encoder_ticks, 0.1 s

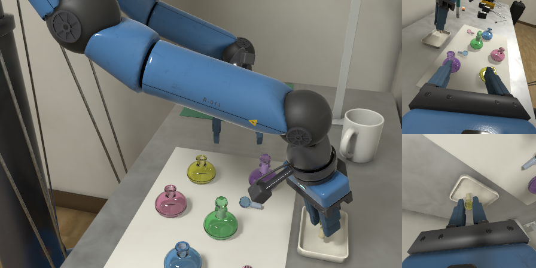R joints -1 25 51 15 -62 -48, 619 -150 855, 24 24 -94, -69 72 0, 20. L joints 2 -1 71 67 -72 75, 437 33 883, 19 -87 -46, -98 -21 -1, 76. Torso joints 830. Base. Camera 576 -736 1344, -23 83 -51, 96 27 0
2031,2330,2627,2221,1347,1502,20,2072,2034,2853,2811,1228,2902,76,830,0,0,2048

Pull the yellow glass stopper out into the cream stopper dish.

2031,2345,2577,2226,1383,1491,0,2076,2029,2866,2823,1259,2922,76,830,0,0,2048
